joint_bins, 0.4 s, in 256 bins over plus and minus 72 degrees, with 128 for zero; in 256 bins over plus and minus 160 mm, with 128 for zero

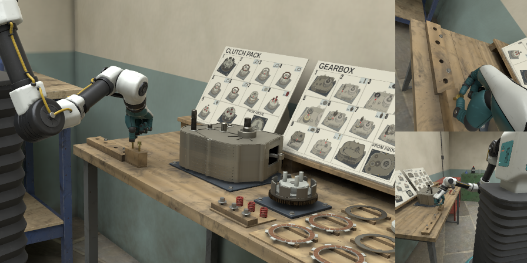R joints 0 24 112 40 -75 -24, 424 -273 64, 0 -1 -100, 83 55 0, 0, tips 18 35 105, 19 56 108, 6 44 72, -10 40 63, -21 39 57. Torso joints 453. Base. Camera -894 -1510 534, 78 59 -23, 61 -79 3

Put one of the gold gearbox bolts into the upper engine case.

131 136 136 138 120 132 1 128 129 128 129 127 128 128 128 125 128 128 125 128 128 126 128 128 128 128
